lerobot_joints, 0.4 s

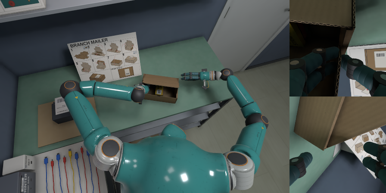R joints 58 51 -42 75 127 -62 -97, 552 -108 120, 8 90 -43, -39 42 82, 70, tips 0 -44 145, 12 43 147, -12 43 147. L joints 83 65 -81 134 40 -77 7, 469 156 108, 67 -4 -74, 1 100 -4, 0, tips 0 9 145, 12 -6 146, -12 -7 146. Torso joints 485. Base. Camera -42 102 959, 46 4 -89, 11 -99 1
{"right_j1.pos": 57.6, "right_j2.pos": 50.5, "right_j3.pos": -42.2, "right_j4.pos": 74.6, "right_j5.pos": 126.9, "right_j6.pos": -62.3, "right_j7.pos": -97.0, "right_grip.pos": 55, "right_thumb_x.pos": 0.0, "right_thumb_y.pos": -44.1, "right_thumb_z.pos": 145.3, "right_index_x.pos": 11.5, "right_index_y.pos": 42.9, "right_index_z.pos": 146.6, "right_middle_x.pos": -11.5, "right_middle_y.pos": 42.9, "right_middle_z.pos": 146.5, "left_j1.pos": 82.7, "left_j2.pos": 65.0, "left_j3.pos": -80.7, "left_j4.pos": 133.6, "left_j5.pos": 39.5, "left_j6.pos": -77.0, "left_j7.pos": 6.7, "left_grip.pos": 0, "left_thumb_x.pos": 0.0, "left_thumb_y.pos": 9.3, "left_thumb_z.pos": 145.1, "left_index_x.pos": 11.5, "left_index_y.pos": -5.6, "left_index_z.pos": 146.3, "left_middle_x.pos": -11.5, "left_middle_y.pos": -6.6, "left_middle_z.pos": 146.2, "t1.pos": 485.0, "forward.pos": 0.0, "left.pos": 0.0, "turn_left.pos": 0.0}

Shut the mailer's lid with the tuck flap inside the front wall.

{"right_j1.pos": 60.7, "right_j2.pos": 39.9, "right_j3.pos": -43.0, "right_j4.pos": 64.9, "right_j5.pos": 128.4, "right_j6.pos": -61.5, "right_j7.pos": -102.9, "right_grip.pos": 56, "right_thumb_x.pos": 0.0, "right_thumb_y.pos": -44.3, "right_thumb_z.pos": 145.4, "right_index_x.pos": 11.5, "right_index_y.pos": 43.3, "right_index_z.pos": 146.5, "right_middle_x.pos": -11.5, "right_middle_y.pos": 43.4, "right_middle_z.pos": 146.6, "left_j1.pos": 82.8, "left_j2.pos": 65.0, "left_j3.pos": -80.7, "left_j4.pos": 133.5, "left_j5.pos": 39.6, "left_j6.pos": -77.0, "left_j7.pos": 6.6, "left_grip.pos": 0, "left_thumb_x.pos": 0.0, "left_thumb_y.pos": -1.2, "left_thumb_z.pos": 140.1, "left_index_x.pos": 11.5, "left_index_y.pos": 0.2, "left_index_z.pos": 143.5, "left_middle_x.pos": -11.5, "left_middle_y.pos": 1.6, "left_middle_z.pos": 142.4, "t1.pos": 484.7, "forward.pos": 0.0, "left.pos": 0.1, "turn_left.pos": 0.0}
